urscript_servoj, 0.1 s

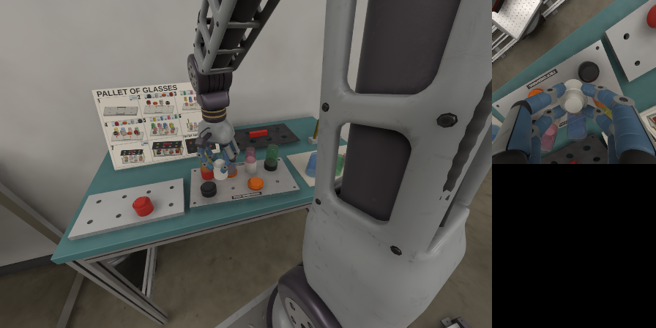R joints 0 6 123 1 50 -44, 700 2 123, 1 1 -100, 73 68 1, 21, tips 19 -19 145, 18 18 145, -18 18 145, -18 -20 145. Torso joints 369. Base. Camera 300 146 467, 66 -39 -64, -51 -86 0
servoj([0.0012, 0.1101, 2.1481, 0.0129, 0.8777, -0.7618])
rq_move(212)
set_thumb([0.019, -0.019, 0.145])
set_index([0.018, 0.018, 0.145])
set_middle([-0.018, 0.018, 0.145])
set_ring([-0.018, -0.020, 0.145])
set_torso([0.369])
set_base([0.000, 0.000, 0.0000])

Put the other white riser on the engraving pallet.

servoj([0.0674, 0.1187, 2.2147, 0.0025, 0.8083, -0.7964])
rq_move(244)
set_thumb([0.018, 0.003, 0.135])
set_index([0.018, -0.015, 0.128])
set_middle([-0.018, -0.013, 0.128])
set_ring([-0.018, 0.014, 0.128])
set_base([0.000, 0.000, -0.0001])
